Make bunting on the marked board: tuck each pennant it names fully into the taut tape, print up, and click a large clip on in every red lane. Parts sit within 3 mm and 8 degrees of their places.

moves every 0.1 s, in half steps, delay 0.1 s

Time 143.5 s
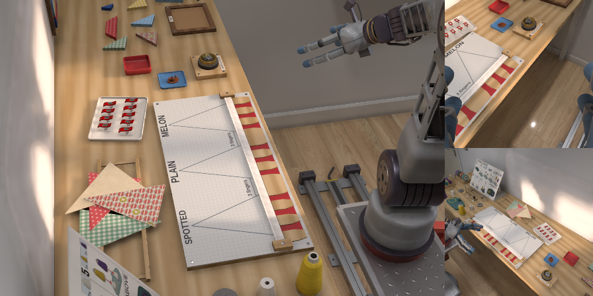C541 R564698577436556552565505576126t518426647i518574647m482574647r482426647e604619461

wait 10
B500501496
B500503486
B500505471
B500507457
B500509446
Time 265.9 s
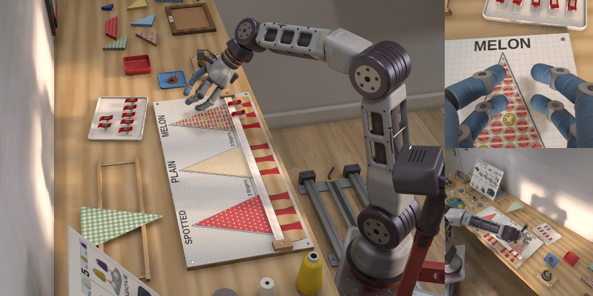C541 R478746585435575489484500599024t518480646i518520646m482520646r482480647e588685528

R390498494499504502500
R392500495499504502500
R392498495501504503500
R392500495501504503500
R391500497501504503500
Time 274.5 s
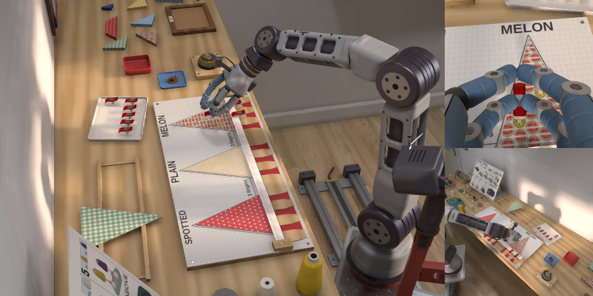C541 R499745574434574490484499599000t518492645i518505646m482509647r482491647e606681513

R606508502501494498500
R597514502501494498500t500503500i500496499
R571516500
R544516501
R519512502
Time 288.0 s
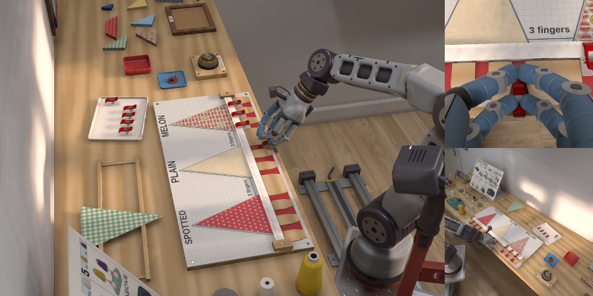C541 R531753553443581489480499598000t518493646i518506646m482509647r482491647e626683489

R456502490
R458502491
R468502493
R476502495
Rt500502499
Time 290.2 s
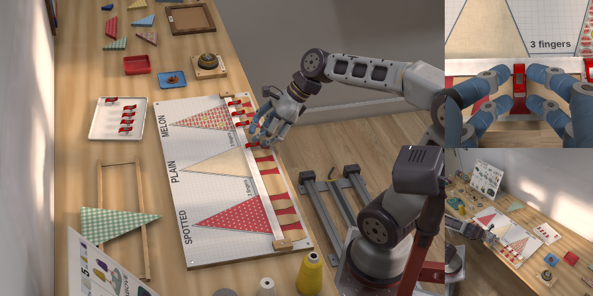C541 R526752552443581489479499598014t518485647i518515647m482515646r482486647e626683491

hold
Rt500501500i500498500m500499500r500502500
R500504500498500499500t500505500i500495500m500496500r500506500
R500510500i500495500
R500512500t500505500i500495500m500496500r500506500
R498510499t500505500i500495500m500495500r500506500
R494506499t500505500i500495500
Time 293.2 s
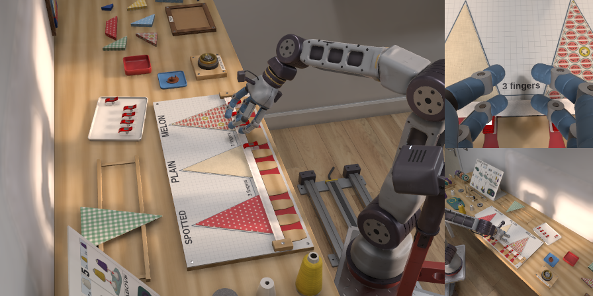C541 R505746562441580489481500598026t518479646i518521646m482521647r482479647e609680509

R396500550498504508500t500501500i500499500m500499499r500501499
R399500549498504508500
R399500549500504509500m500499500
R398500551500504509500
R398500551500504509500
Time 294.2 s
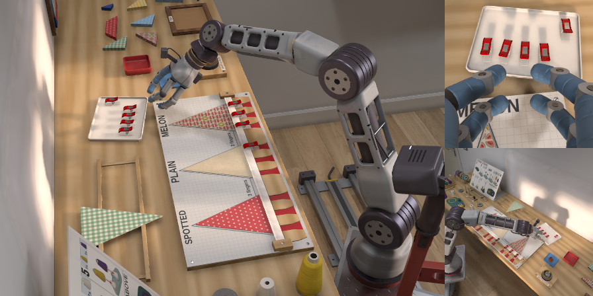C541 R453745587431572491487500599024t518480646i518520646m482520647r482480646e571692537

R397500548501502507500
R399502549499502506500
R403502549500502504500
R421502540
R446502525
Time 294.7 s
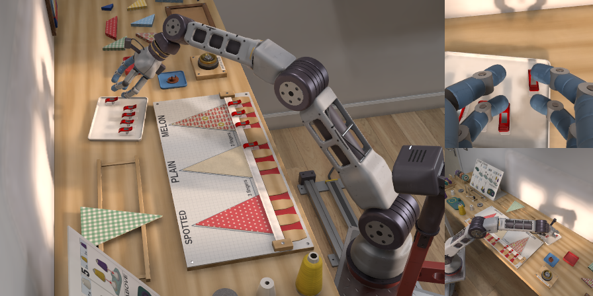C541 R426746601428569492488500599024t518480646i518520646m482520647r482480646e548713552

R472498513
R488498506
hold
hold
hold
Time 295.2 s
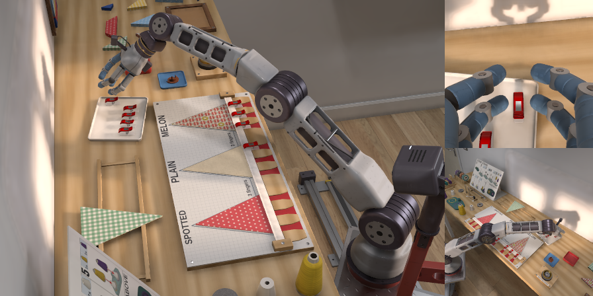C541 R418746604428569492489500599024t518480646i518520646m482520647r482480646e539724557

R500500500
Rt500501500i500498500m500498500r500501500
R500504500t500504500i500496500m500495500r500504500
R500510500t500504500i500496500m500495500
R500522500t500504500i500496500m500495500r500504500
R501530498t500504500i500496500m500495500r500504500
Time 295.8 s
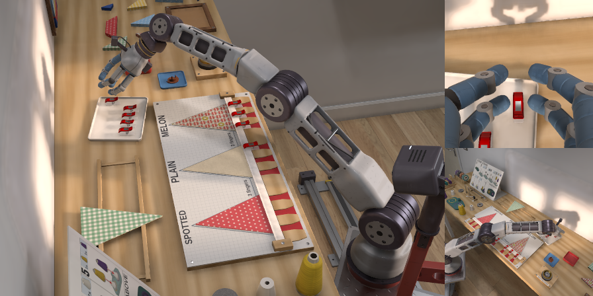C541 R418747604427568492489499599018t518483646i518517646m482516647r482483646e540724557

R501532498t500504500i500496500m500495500r500504500
R501528498499502497500t500504500i500496500m500495500r500504500
R500522500t500504500i500495500m500495500r500504500
R500514500500500500500t500504500m500495500r500504500
Rt500504500i500495500m500494500r500504500
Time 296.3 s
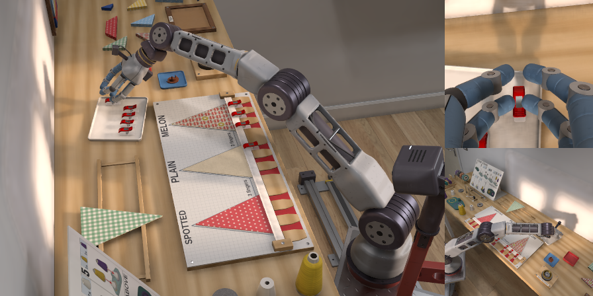C541 R418754604428569492489500599007t518489646i518512646m482510647r482488646e540722556

Rt500504500i500495500r500504500
Rt500504500i500495500r500505500
Rt500499500i500499499m500496498r500502499
Rt500504497i500493496m500490495r500508496
Rt500503498i500494497m500491496r500507497
R499500497t500510495i500486493m500482491r500516492
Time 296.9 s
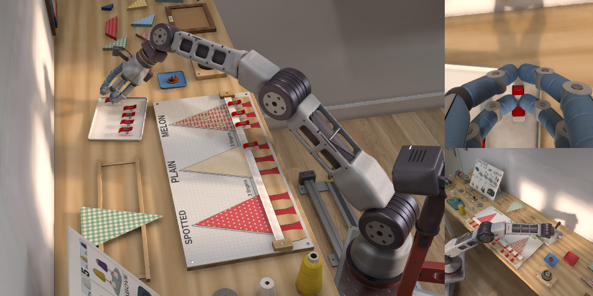C541 R418755604428569492489500599000t518493646i518506646m482507647r482490647e541721556

R501488498t500502500i500497499m500492497r500506498
R507470495
R530454483
R558450468500498500500
R581464455
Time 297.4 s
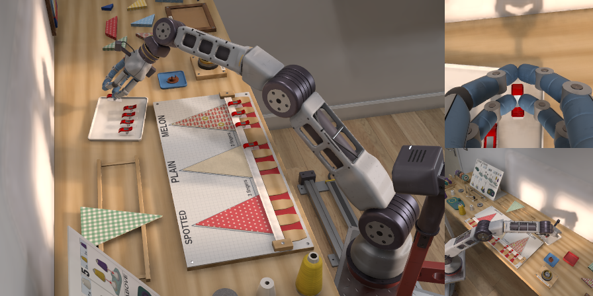C541 R422748601428569492489500599000t518493646i518506646m482507647r482489647e543718554

R593486449t500502499
R597496445500498500500
R597500445501496498500
R597500445
R599502445499496497500
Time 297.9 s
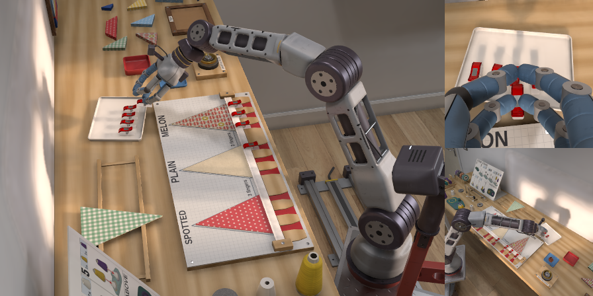C541 R447744587427568491487499599000t518493646i518506646m482507647r482489647e567695539

R599502445
R597502445
R596500444499496497500
R597500445
R597500446500496500500
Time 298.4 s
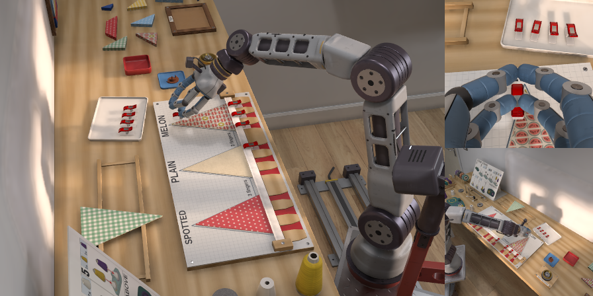C541 R473745573428569489485500599000t518493646i518506646m482507647r482489647e589684524

R597500445500496500500
R597500445499496497500
R597500446499496497500
R595500445
R597500446500496500500
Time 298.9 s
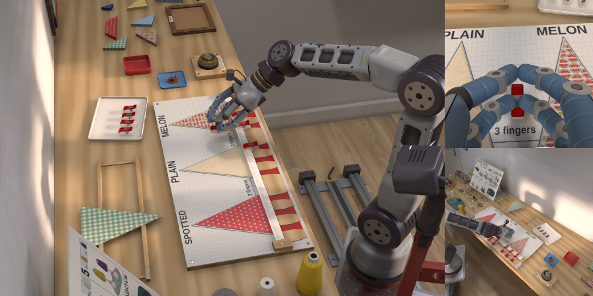C541 R500745558428568487482499598000t518493646i518506646m482507647r482489647e611680507

R597500446
R595502445
R591508448499498497500
R581514455r500507497
R558518468
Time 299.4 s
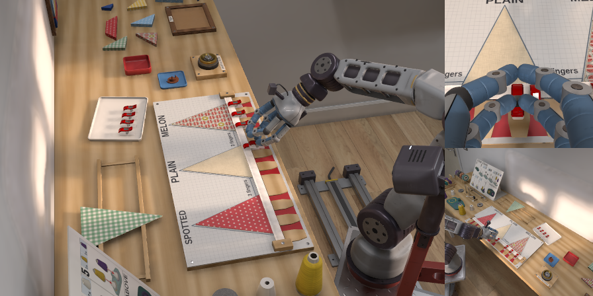C541 R525746544428568486480499598000t518493646i518506646m482507647r482489647e631685486

R534516481
R515510492
hold
hold
R499500502
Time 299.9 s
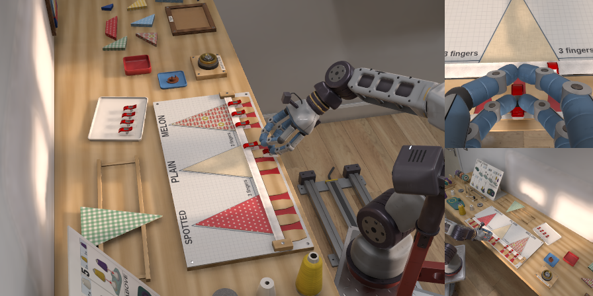C541 R532749540429569486480500598000t518493646i518506646m482507647r482489647e635688478

R511510505
R521520508
R521522508
R513518504500498500500
R500510500
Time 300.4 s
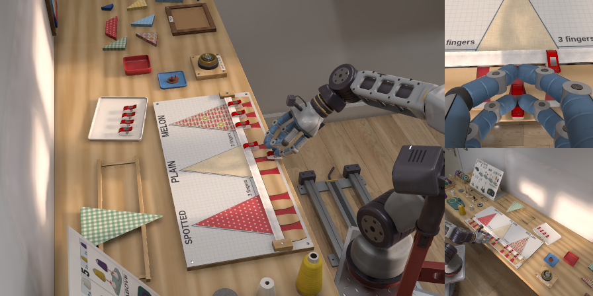C541 R535752541429569485480500598000t518493646i518506646m482507647r482489647e633688476

R487506496
R470504492
R460504492
R458502491
R460502492
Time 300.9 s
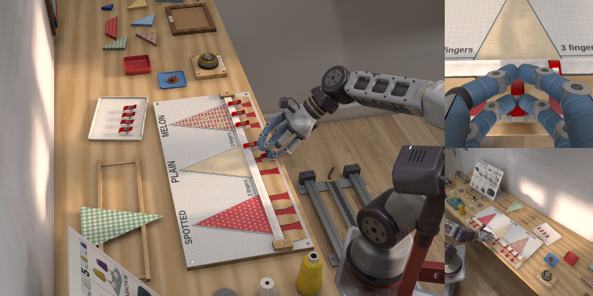C541 R529753540429569485479500598000t518493646i518506646m482507647r482489647e634687480

R466502493
R476502495
hold
hold
R498502499
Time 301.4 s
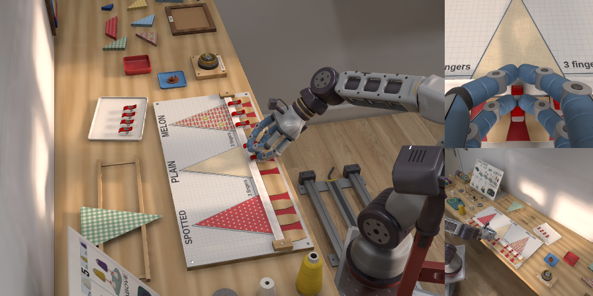C541 R523753539429569485479500598000t518493646i518506646m482507647r482489647e634686485

hold
Rm500493497
Rt500500499i500500499m500497498r500504498
R498500499t500496500i500505500m500503499r500500499
R498498499t500493500i500508500m500507499r500497499
R500496500i500507501m500508500r500496500
R504492502
R508490502m500503500
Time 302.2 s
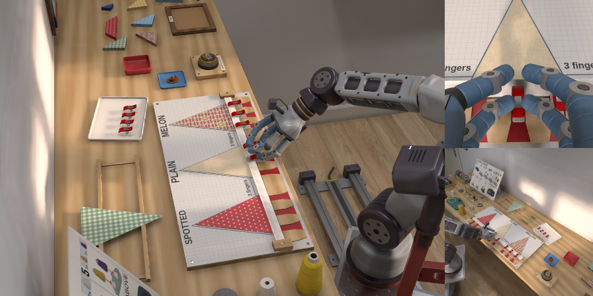C541 R523752539429569485479500598009t518487646i518512646m482512646r482487646e634686485

R519494502
R530500503
R530504503
R521502501
R511502501
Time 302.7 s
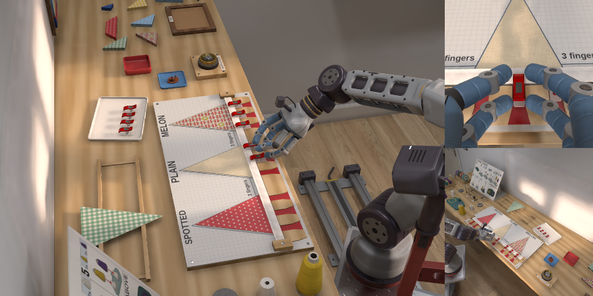C541 R528751539429568485479500598012t518486646i518514647m482514646r482485647e635687481

hold
hold
R500500500
Rt500501500i500498500m500499500r500502500
R500504500t500504500i500495500m500496500r500505500
R500510500
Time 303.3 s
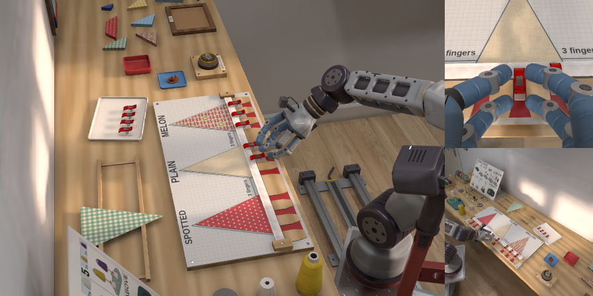C541 R530752540429569485479500598010t518487646i518512647m482514646r482487647e635687480

R500512500t500504500i500495500m500495500r500505500
R497510501t500504500i500495500m500495500r500505500
R494506499t500504500i500495500m500495500r500505500
R490502497t500504500i500496500m500495500r500505500
R490500497t500501500i500497499m500498499r500503499
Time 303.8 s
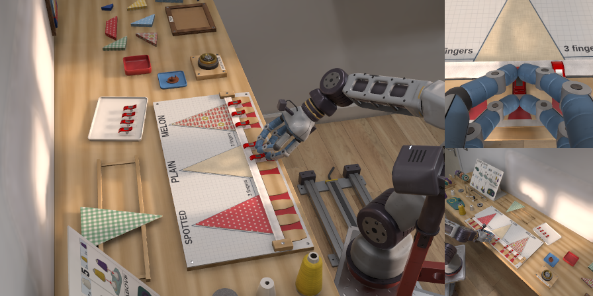C541 R529754539429569485479500598000t518492647i518507647m482508647r482493647e634687481

R489500499t500507497i500489495m500490496r500510495
R489498499t500504498i500493497m500494497r500507497
R490498497500502500500m500494498
R488500497
R486500498
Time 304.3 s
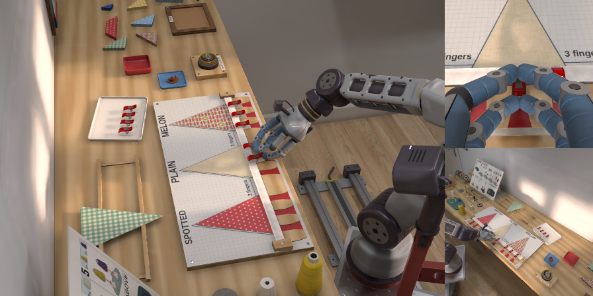C541 R527754539429569486480500598000t518493646i518505647m482506646r482495646e635686483

R483498499m500495498r500505498
R500498500
Rt500503498m500496498r500504498
Rm500496498
R496500498500500500500i500495497
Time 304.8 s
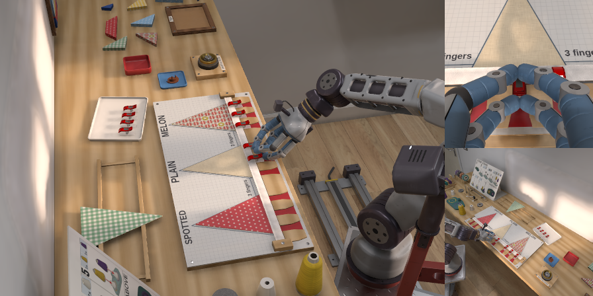C541 R527754539429569486480500598000t518493646i518505647m482507646r482494646e635686482

Rt500503499i500495498
hold
R502494501t500501499i500497498m500498499r500502499
R512486503t500495500i500505500m500505500r500495500
R504474511t500488500i500513500m500512501r500487501
